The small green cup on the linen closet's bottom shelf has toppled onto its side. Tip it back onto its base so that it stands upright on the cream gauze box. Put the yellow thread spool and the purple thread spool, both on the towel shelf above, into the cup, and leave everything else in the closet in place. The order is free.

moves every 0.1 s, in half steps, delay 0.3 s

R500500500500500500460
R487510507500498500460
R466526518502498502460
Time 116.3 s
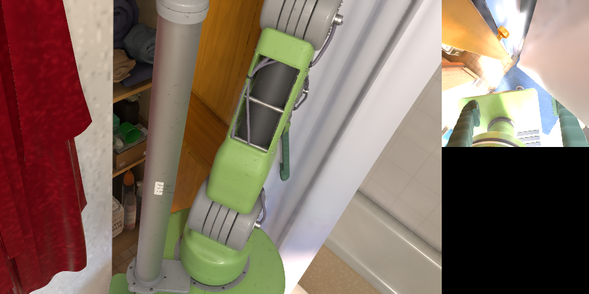C545 R572733456500600500600500501140e549574401

R444542528502496502500
R428554532502494504500
R418560526501494506460
R417560520502496504460
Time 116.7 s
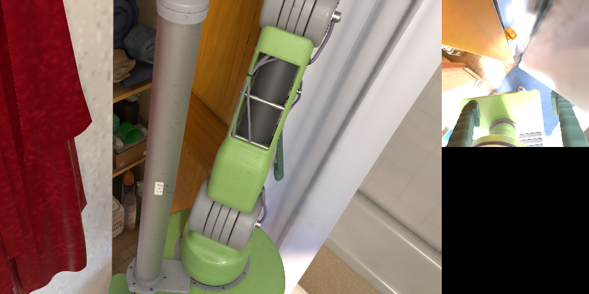C545 R567737459500600500600500502138e549575404

R416560512502496504460
R415562506502494504500
R417564500502494504500
R416564492502496502500
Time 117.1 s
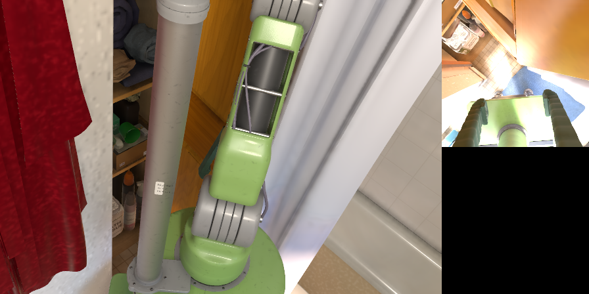C545 R547751464498600499600502506101e544582423

R419566488502496500500
R420568492504494500500
R425568505508492501500
R427566519510492499500
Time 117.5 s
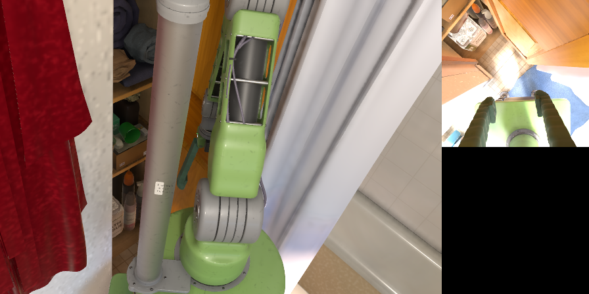C545 R529766463499600500599501510079e533590438

R431558540514492502500
R432548564516492504500
R434538579519492508500
R441532586519492510500
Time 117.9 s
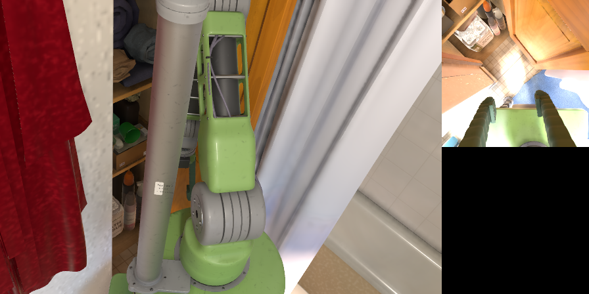C545 R513782466499600506599499517079e517603450

R450522593519494512500
R458512598519494512500
R462506598521494513500
R466502601521494513500
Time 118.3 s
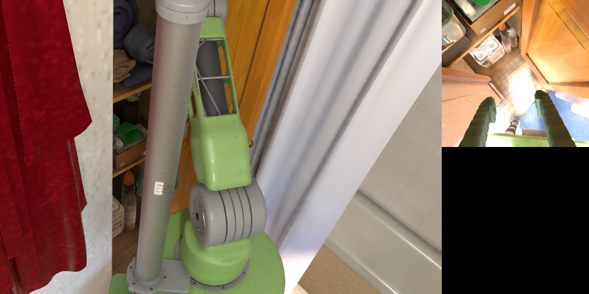C545 R501789482494598517598502522079e511611455

R467498603518492514500
R467496603518492514500
R466494601518492514500
R466490601518492514500
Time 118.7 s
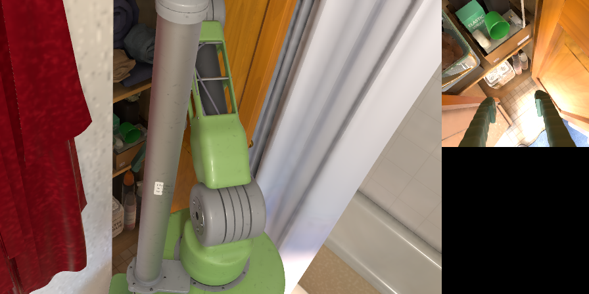C545 R492790507483593531596508528079e513618461

R466490599518490514500
R464492598518490514500
R462500596516490514500
R460510594514490514500
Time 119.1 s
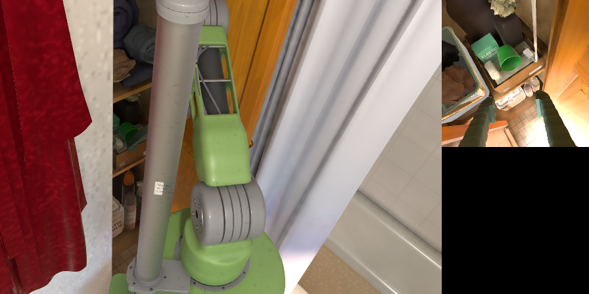C545 R484788529471586541592514536079e516625466

R465524574511494509500
R472534545
R481528520504500502500
R493512507
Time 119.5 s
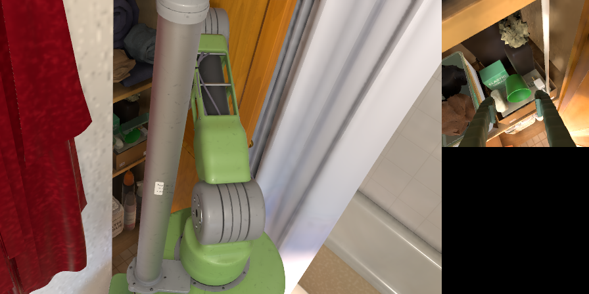C545 R476791549461579546588518544079e517637472

R502502502
hold
hold
hold
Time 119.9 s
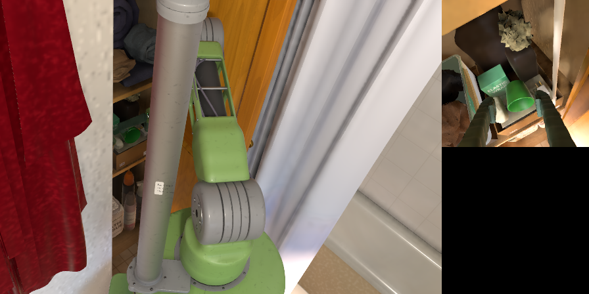C545 R474794551460578547588518544079e516641474

R494522515500494500500
R488544531500488498500
R488552533500488498500
R484542528500492500500
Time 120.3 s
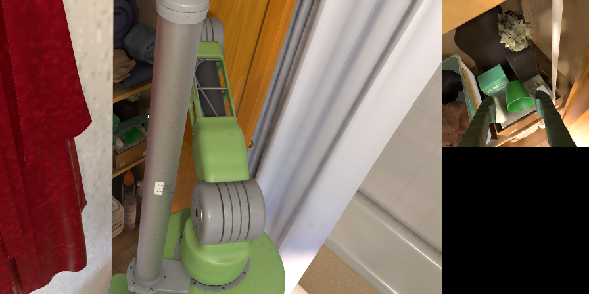C545 R473796553459578547587518546079e516644475

R483534522
R486530518502498500500
R491516509
hold
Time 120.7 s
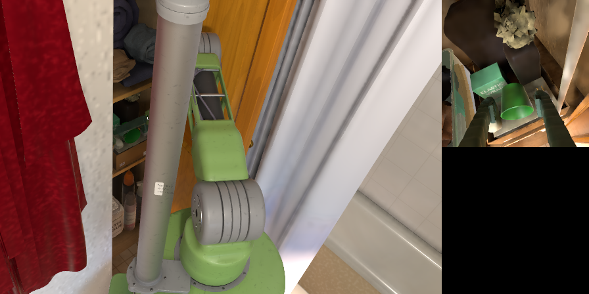C545 R470805558457579544584518551079e517654478

hold
R500500500500500500484
hold
R500500502
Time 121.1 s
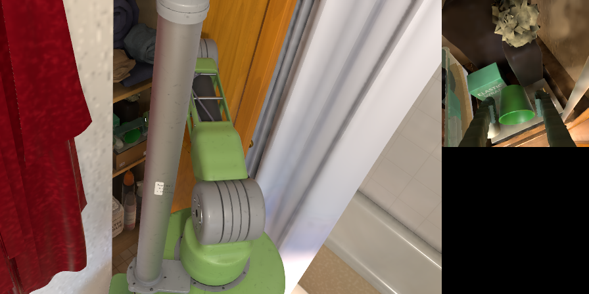C545 R469808560456578544584518552079e516659478

hold
hold
hold
hold
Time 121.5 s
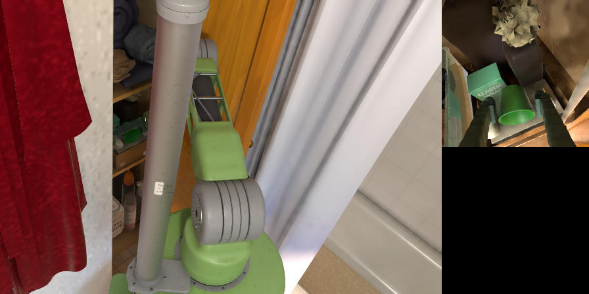C545 R469808560456578544584518552072e516659479

hold
R500500500500500500495
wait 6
R503480492
R506458483502496498500
R505456478509484491500
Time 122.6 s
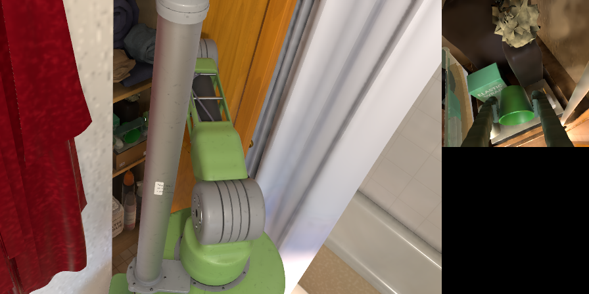C545 R469808560456578544584518552066e516659479

R501468478518470482500
R497478475527458475500
R495480471536448470500
R495484471539442464500
